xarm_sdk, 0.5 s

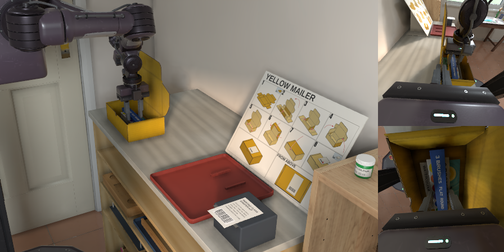R 447 26 47, 0 0 -100, 100 -1 0, 39. L 521 162 164, -2 -91 -42, -100 2 1, 2. Base. Camera -124 -1415 748, 44 79 -44, 87 -49 0
right.set_servo_cartesian([447.3, 26.4, 46.9, -179.9, 0.1, 89.5])
right.set_gripper_position(303)
left.set_servo_cartesian([521.3, 161.5, 163.6, 178.8, -64.9, -89.8])
left.set_gripper_position(19)
base.move(0.0, 0.0, 0.0)

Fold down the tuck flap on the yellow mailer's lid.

right.set_servo_cartesian([444.4, 34.3, 164.0, -180.3, -3.7, 89.6])
right.set_gripper_position(194)
left.set_servo_cartesian([521.0, 161.1, 163.6, 178.8, -65.0, -89.9])
left.set_gripper_position(35)
base.move(0.1, 0.0, 0.0)
